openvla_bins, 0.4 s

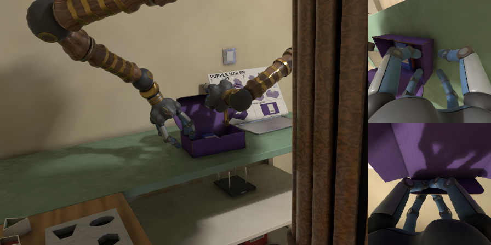R 118 -127 1358, -29 -17 94, -74 -58 -33, 3, tips 0 -12 177, 11 -2 176, -1 11 176, -12 0 176. L -9 61 1241, 52 78 35, -36 57 -74, 65, tips 0 43 179, 43 -1 179, 0 -42 179, -42 0 178. Base. Camera 1299, -9 -96 -25

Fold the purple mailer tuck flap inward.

128 124 125 103 133 121 7 128 115 136 146 126 141 125 146 139 110 130 140 128 128 128 128 128 128 92 128 130 128 132 128 127 128 124 127 125 128 129 128 128 128
